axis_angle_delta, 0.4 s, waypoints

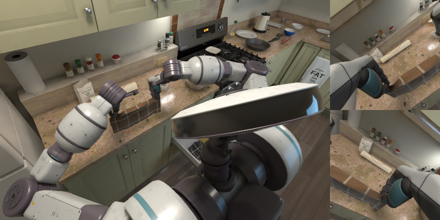R 637 -206 1135, -1 -1 -100, 100 -5 -1, 0, tips 20 46 154, 30 62 155, 5 62 153. L 645 51 1137, 1 1 -100, -100 5 -1, 0, tips 19 -46 153, 30 -63 155, 4 -61 153. Base. Camera 6 254 1796, 54 -46 -71, -62 -79 4

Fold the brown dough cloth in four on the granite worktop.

right position: 2.2 -0.1 -2.9; thumb: 0.5 3.8 -1.7; index: -0.3 -2.5 -1.2; middle: 0.1 -0.8 -0.4
left position: 2.3 0.0 -3.0; rotation: -0.41 0.44 -0.80 0.1; thumb: 0.6 -3.5 -1.5; index: -0.1 2.3 -1.1; middle: 0.2 0.9 -0.5
base: 0.0 0.0 0.0
